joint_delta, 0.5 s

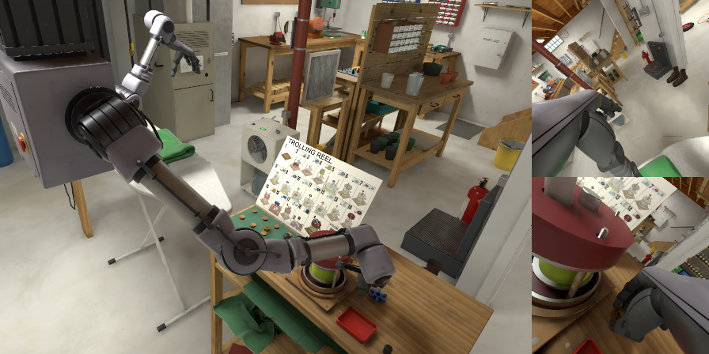R joints 25 42 56 65 -62 -50, 523 -590 43, 0 -1 -100, 94 35 0, 15, tips 15 30 124, 22 60 125, 5 60 125, -12 41 58, -27 39 53. L joints 53 27 97 28 -112 3, 593 425 416, 0 0 -100, -100 0 0, 96, tips 15 12 123, 26 -105 124, 5 -106 125, -16 -106 122, -40 -102 103. Torso joints 804. Base. Camera -188 -869 805, 61 61 -51, 73 -68 7

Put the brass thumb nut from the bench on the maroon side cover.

R448596738511422727485t502521493i499491497m500488495r500501498l500501498 L500500500499500499500t500500500 B500500500
